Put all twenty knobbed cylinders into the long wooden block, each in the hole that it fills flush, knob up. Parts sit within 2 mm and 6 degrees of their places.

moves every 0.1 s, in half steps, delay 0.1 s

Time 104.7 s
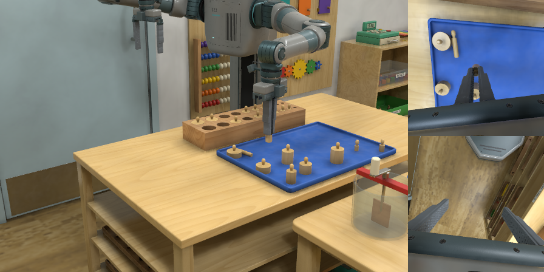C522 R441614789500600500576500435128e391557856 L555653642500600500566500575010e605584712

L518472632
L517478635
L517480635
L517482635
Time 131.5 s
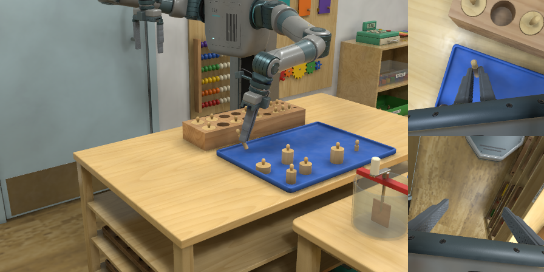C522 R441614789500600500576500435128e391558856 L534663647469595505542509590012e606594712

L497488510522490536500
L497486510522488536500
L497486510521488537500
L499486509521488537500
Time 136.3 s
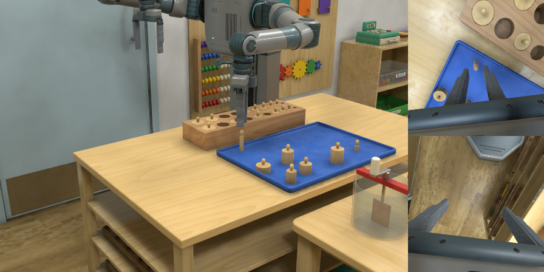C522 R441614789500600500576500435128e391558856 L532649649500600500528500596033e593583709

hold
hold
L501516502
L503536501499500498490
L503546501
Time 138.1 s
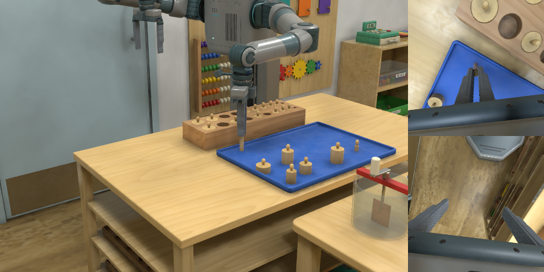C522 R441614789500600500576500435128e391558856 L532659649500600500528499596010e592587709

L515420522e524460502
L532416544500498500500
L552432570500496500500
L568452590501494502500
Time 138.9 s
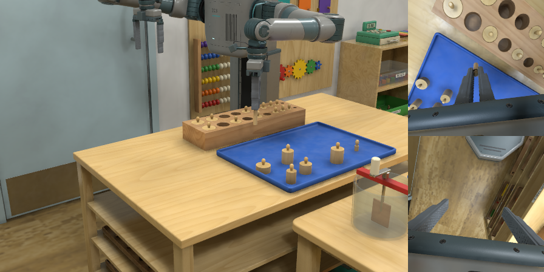C522 R442614789500600500576500435128e391558856 L549640670500600499525501597010e623579718

L582482608502494499500
L582484608502494499500
L582486608
L582488608504494499500
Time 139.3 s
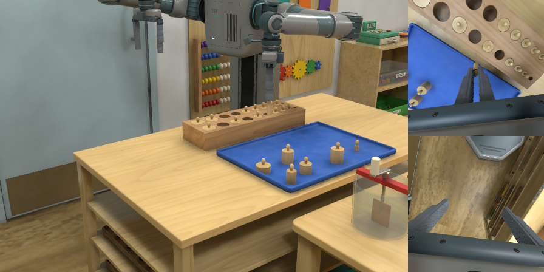C522 R441614789500600500576500435128e391558856 L563637688500600499521501598010e641580728

L582488608
L582490608503494501500
L582490608503494501500
L579492607
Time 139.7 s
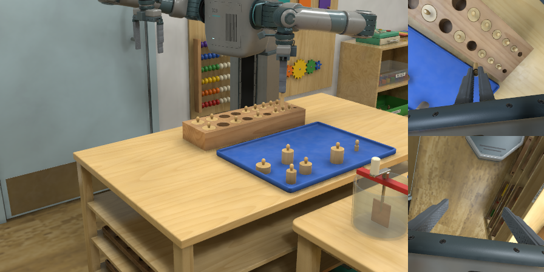C522 R441614789500600500576500435128e391558856 L575636704500600499519501598010e653580737

L569496591502496499500
L553500572502496499500e547506557
L532508544
L514516520
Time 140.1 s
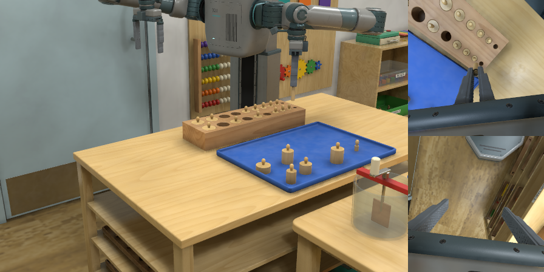C522 R442614789500600500576500435128e391558856 L587635720499600499516501599010e666580752

L503514507502498499500
hold
hold
hold
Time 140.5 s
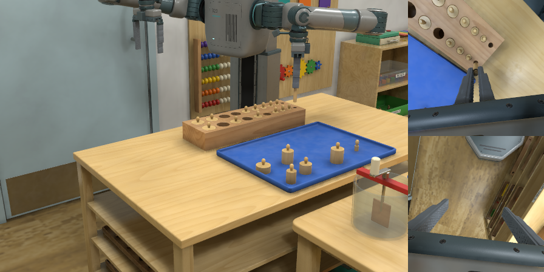C522 R441614789500600500576500435128e391558856 L589638722500600501515500599010e667581754

L501516502
L503534501
L503542501
L501534502
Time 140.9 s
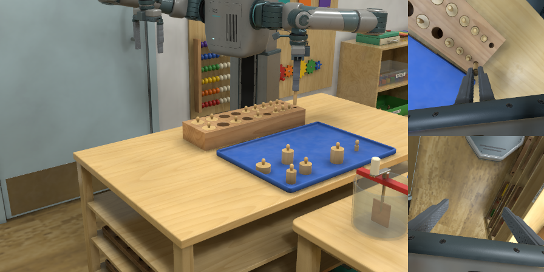C522 R441614789500600500576500435128e391558856 L589642722500600501515499599010e668580755

L499518503
hold
hold
hold
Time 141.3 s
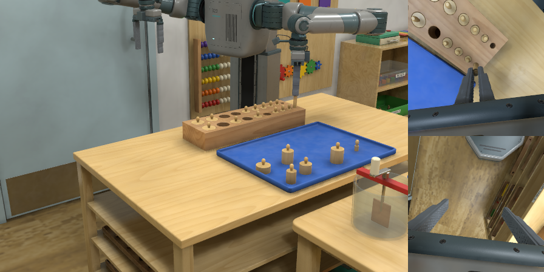C522 R441614789500600500576500435128e391558856 L589645722500600500515500599010e668580755

L501520502
L501542502
L499558503
L499558503
L499542503
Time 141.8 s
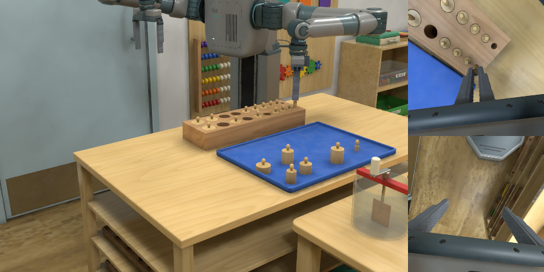C522 R441614789500600500576500435128e391558856 L589653722500600501515499599010e667580754

L501524504
L501508502
L501502502500500500510
L501500502500500500508
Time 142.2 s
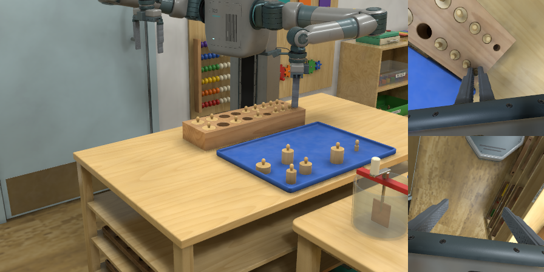C522 R441614789500600500576500435128e391558856 L589657722500600500515500599010e667580754

hold
hold
hold
hold
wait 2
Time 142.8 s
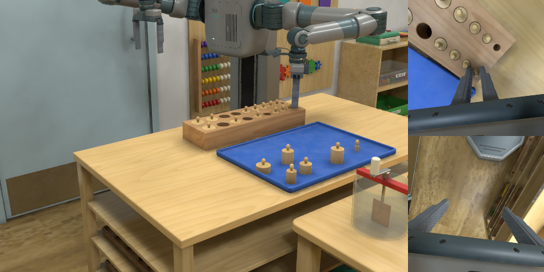C522 R442614789500600500576500435128e391558856 L589657722500600500515500599018e667580754

L500492504
L500468504
L501438502e499504498
L503408497e501504497
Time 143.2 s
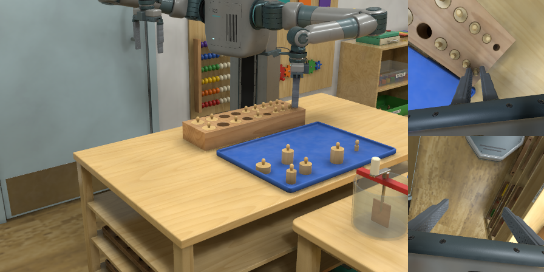C522 R441614789500600500576500435128e391558856 L589656722500600500515500599018e668580755

L507396485500500500515e496504495
L525420454e495502493
L544458419
L556494395
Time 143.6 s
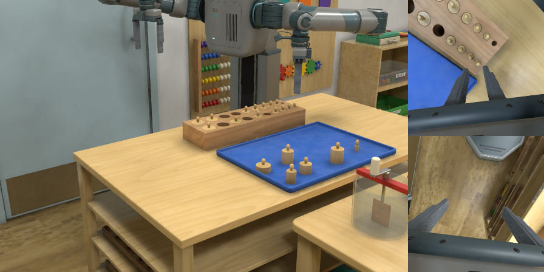C522 R441614789500600500576500435128e391558856 L592639717499600500515500599033e668581755

L562514387
L562524387
L562530389
L562534389
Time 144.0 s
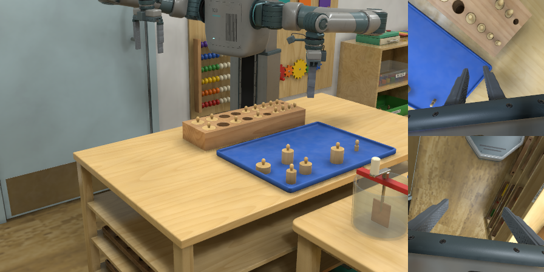C522 R442614789500600500576500435128e391558856 L601641700499600502515499599033e667580753

L562536389
L561538389
L561540389
L561542389
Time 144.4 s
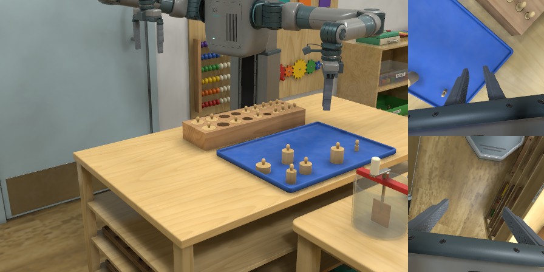C522 R441614789500600500576500435128e391558856 L612647680499600502515498599033e663580748

L561544389
L561544389
L558544394
L549538411e435510441
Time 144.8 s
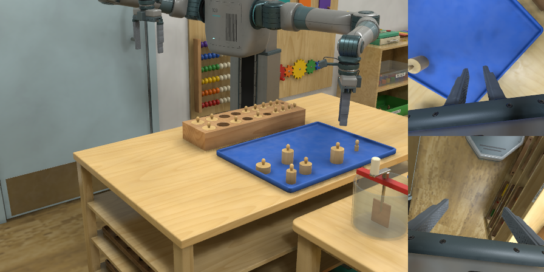C522 R441614789500600500576500435128e391558856 L622655661499600502515498599033e654582739

L538528432e443506451
L525514458
hold
hold
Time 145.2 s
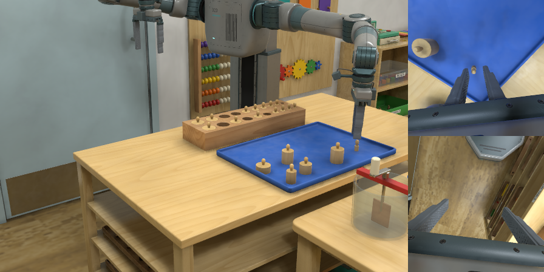C522 R441614789500600500576500435128e391558857 L630661647499600501515499599033e644583730

L500498500
hold
L498502501497500499490
L501518502
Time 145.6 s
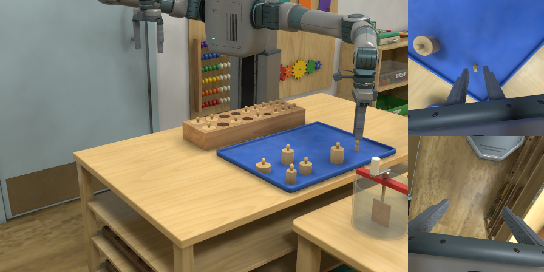C522 R441614789500600500576500435128e391558856 L630661646500600500515500599033e644583730

L501536502
L501536502500500500500
L499522503
L499508503
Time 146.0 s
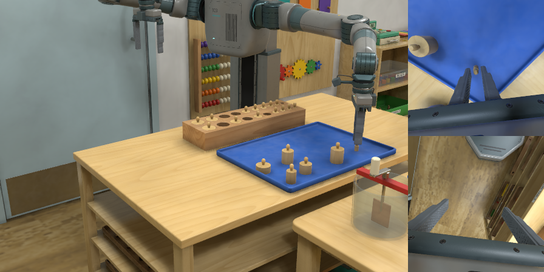C522 R442614789500600500576500435128e391558856 L630667646500600500515500599023e643585730

hold
hold
hold
L499496503500500500476
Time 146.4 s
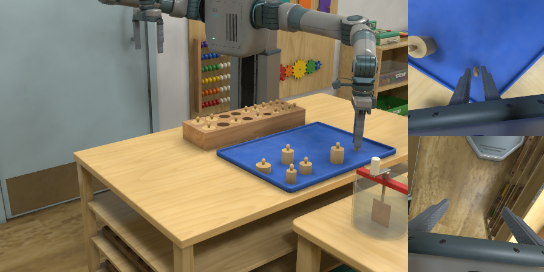C522 R441614789500600500576500435128e391558856 L630668646500600500515500599023e643585730

hold
hold
hold
L501480502
L501452502
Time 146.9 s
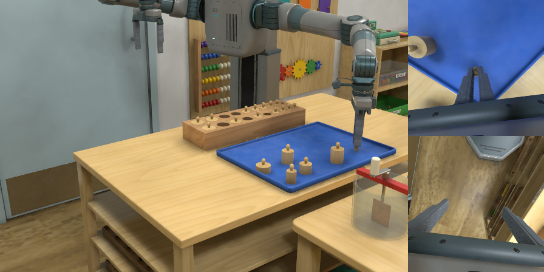C522 R441614789500600500576500435128e391558856 L630668646500600500515500599010e643585729

L492428514
L481418535
L468426563
L454444588
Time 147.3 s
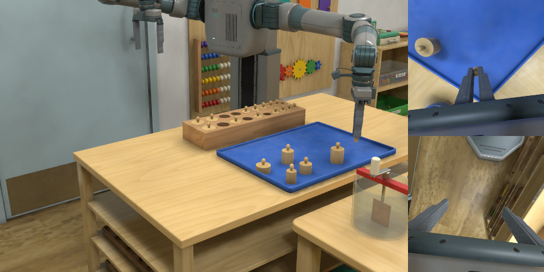C522 R441614789500600500576500435128e391558856 L629658648500600500515500599010e646582732

L444462607
L437472616
L436478619
L436482619
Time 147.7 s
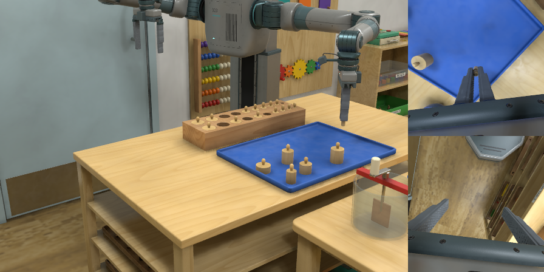C522 R442614789500600500576500435128e391558856 L618650667501600499515501599010e659581744

L436486619
L436486619e529502532
L434486619e523504526
L434488619e519504521
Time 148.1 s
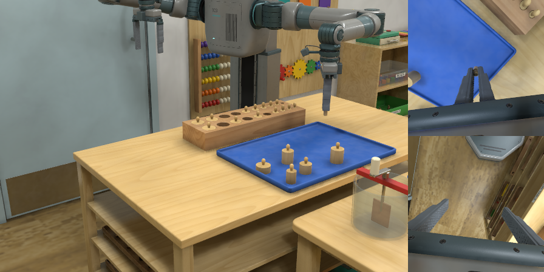C522 R441614789500600500576500435128e391558856 L609647684501600499515501599010e664580750

L434488619e514502514
L436490619e510500509
L434490619e501500504
L435492621e496500495
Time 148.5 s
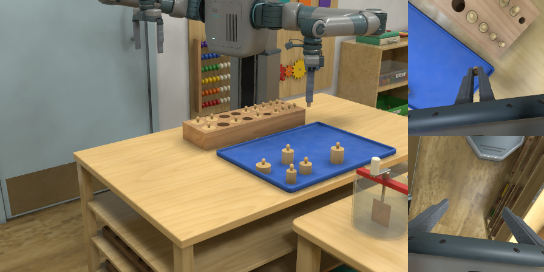C522 R441614789500600500576500435128e391558856 L597645704500600499515501599010e667581754

L435492621e491500486
L436492619e483500479
L441494608e479500472
L451498589
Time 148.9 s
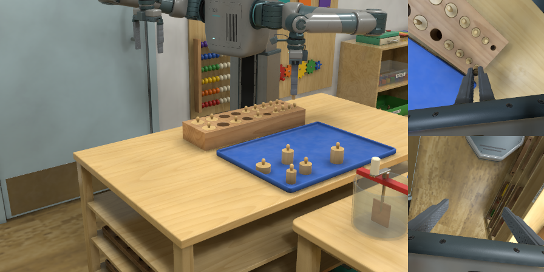C522 R441614789500600500576500435128e391558856 L585644727501600499515501599010e665581751

L467506564
L481514535
L493516515
hold
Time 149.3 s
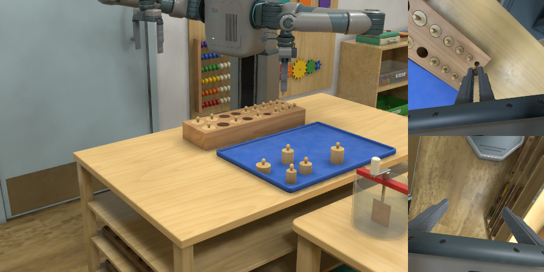C522 R441614789500600500576500435128e391558856 L579645737500600500515500599010e663581749

hold
hold
hold
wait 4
L501518502
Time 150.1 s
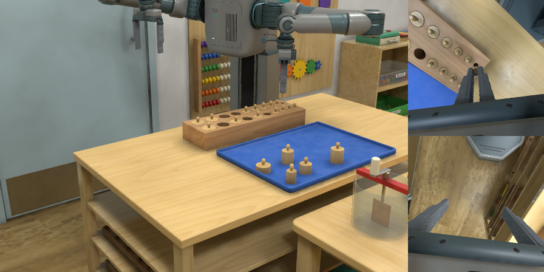C522 R441614789500600500576500435128e391558856 L579647737500600500515500599010e663581749

L500536500
L499542503
L499534503
L499520503
